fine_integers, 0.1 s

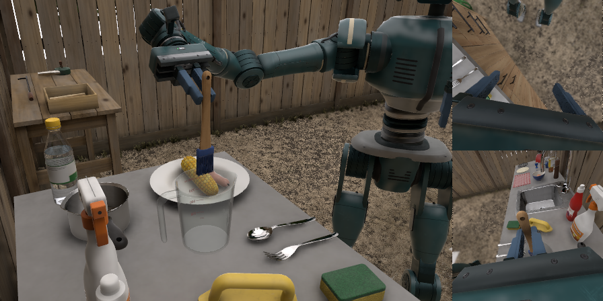R 589 -472 320, 56 67 -49, 77 -64 0, 16. L 382 45 250, 0 0 -100, 0 100 0, 110. Camera 1201 -253 502, -88 -25 -41, -28 96 1
58889,-47157,31957,-21646,-10101,-12723,1606,38192,4527,25018,-7,31416,-4,11000

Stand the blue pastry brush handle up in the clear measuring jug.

59206,-46845,30583,-21849,-10177,-12467,29,38198,4516,25008,-5,31418,-2,11000
